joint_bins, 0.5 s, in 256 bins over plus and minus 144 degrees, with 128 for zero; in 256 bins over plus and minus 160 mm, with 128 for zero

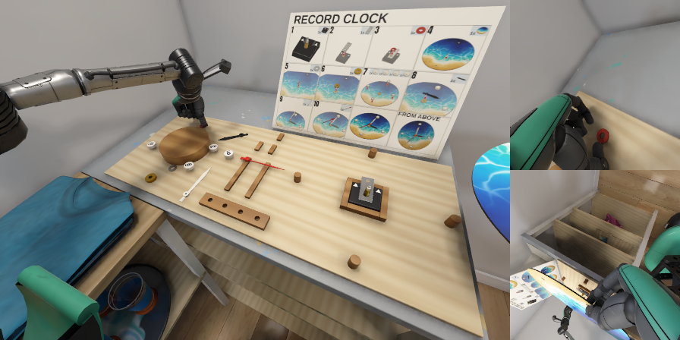R joints 129 123 -109 105 -37 79 -85, 387 -425 140, 45 86 24, 19 17 -97, 0, tips 15 39 124, 21 51 126, 4 51 124, -12 49 121, -27 59 109. L joints 124 57 -121 82 65 -72 86, 640 444 23, 0 0 -100, -57 -82 0, 18, tips 17 -24 106, 17 -70 108, 6 -43 74, -10 -40 66, -21 -39 60. Torso joints 149. Base. Head 23 32. Camera 192 35 368, 62 33 -71, 38 -92 -10

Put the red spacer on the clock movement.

128 128 128 128 128 128 128 0 128 128 128 128 128 128 128 128 128 128 128 128 128 128 128 126 127 128 127 127 130 129 48 128 128 128 128 128 128 128 128 128 128 128 128 128 128 128 128 128 128 128 128 128
